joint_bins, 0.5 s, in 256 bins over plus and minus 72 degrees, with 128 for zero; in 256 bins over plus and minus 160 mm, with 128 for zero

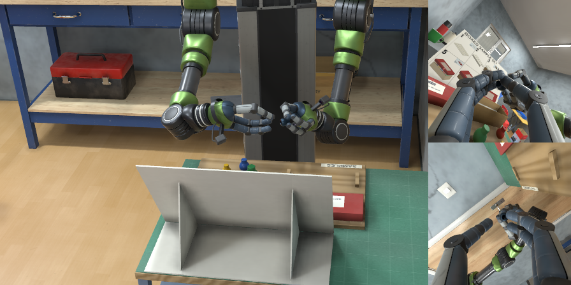R joints 12 0 69 114 -90 99, 455 -59 186, 1 98 -21, -50 -17 -85, 23, tips 0 -20 145, 12 20 147, -12 20 147. L joints -23 -1 42 148 -99 -47, 435 4 175, 84 -39 38, -55 -60 58, 0, tips 0 9 145, 12 -1 143, -12 -10 148. Torso joints 816. Base. Camera 2076 -109 1074, -86 -5 -50, -2 100 -7

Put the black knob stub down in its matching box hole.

127 132 120 131 124 130 46 128 128 128 128 128 128 128 128 128 126 131 122 131 123 125 0 128 128 128 128 128 128 128 128 128 128 128 128 128
